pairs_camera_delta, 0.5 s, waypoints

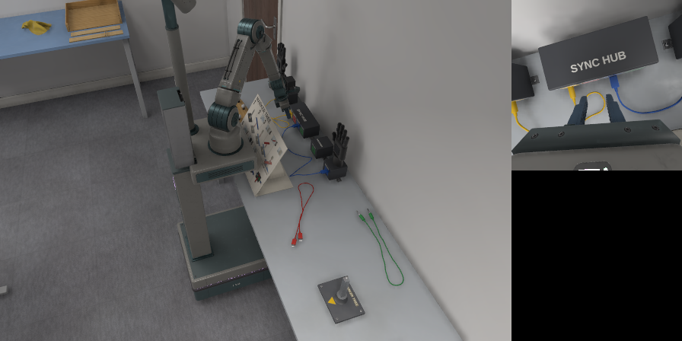R 174 -304 2207, 31 60 74, 15 73 -66, 34. Base. Camera 1465, -2 -69 -72

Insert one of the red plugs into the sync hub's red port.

position x=+52 y=+135 z=-150 rotation rx=-0.1 ry=+14.9 rz=+27.6 grip=+1 | base forward=+0 left=+0 turn_left=+0.0
